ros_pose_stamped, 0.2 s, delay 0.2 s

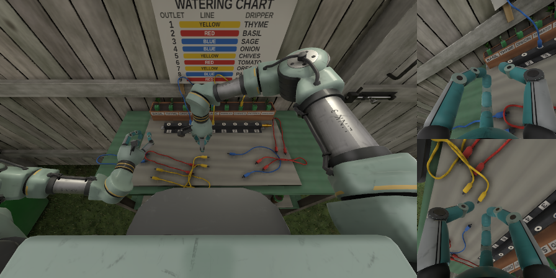R 469 29 113, -7 0 -100, 100 4 -7, 17, tips 0 -34 146, 8 4 147, -6 3 146. L 479 297 162, 99 0 -10, 0 -100 0, 17, tips 0 34 147, 8 -4 147, -6 -3 146. Base. Head 0 53. Camera 100 3 636, 60 0 -80, 0 -100 0
right_pose: {position: {x: 0.4685, y: 0.0293, z: 0.1127}, orientation: {x: -0.693, y: -0.720, z: 0.025, w: 0.025}}
right_gripper: {position: 0.0171}
right_thumb: {thumb_x: 0.0000, thumb_y: -0.0337, thumb_z: 0.1460}
right_index: {index_x: 0.0079, index_y: 0.0045, index_z: 0.1473}
right_middle: {middle_x: -0.0063, middle_y: 0.0030, middle_z: 0.1459}
left_pose: {position: {x: 0.4794, y: 0.2969, z: 0.1621}, orientation: {x: 0.743, y: 0.001, z: 0.669, w: 0.001}}
left_gripper: {position: 0.0171}
left_thumb: {thumb_x: 0.0000, thumb_y: 0.0338, thumb_z: 0.1466}
left_index: {index_x: 0.0081, index_y: -0.0041, index_z: 0.1469}
left_middle: {middle_x: -0.0062, middle_y: -0.0029, middle_z: 0.1455}
base: {forward: 0.0000, left: 0.0000, turn_left: 0.000}
head: {pan: -0.002, tilt: 0.921}

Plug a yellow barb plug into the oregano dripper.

right_pose: {position: {x: 0.4662, y: 0.0307, z: 0.0818}, orientation: {x: -0.723, y: -0.685, z: 0.080, w: -0.042}}
right_gripper: {position: 0.0154}
right_index: {index_x: 0.0065, index_y: 0.0042, index_z: 0.1470}
right_middle: {middle_x: -0.0050, middle_y: 0.0032, middle_z: 0.1454}
left_pose: {position: {x: 0.4795, y: 0.2964, z: 0.1622}, orientation: {x: 0.743, y: 0.001, z: 0.669, w: 0.002}}
left_gripper: {position: 0.0159}
left_thumb: {thumb_x: 0.0000, thumb_y: 0.0342, thumb_z: 0.1462}
left_index: {index_x: 0.0077, index_y: -0.0045, index_z: 0.1459}
left_middle: {middle_x: -0.0054, middle_y: -0.0029, middle_z: 0.1451}
base: {forward: 0.0000, left: 0.0001, turn_left: 0.000}
head: {pan: 0.000, tilt: 0.920}
